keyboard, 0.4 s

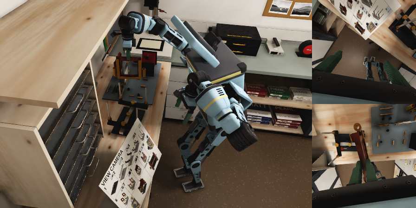R -138 739 1204, 0 100 -1, 0 1 100, 11. L 154 821 829, -25 97 -6, -24 0 97, 110. Base. Camera 1175, 2 68 73, 100 -3 0

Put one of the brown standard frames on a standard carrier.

R> s1 x11 B 25 56 5.3
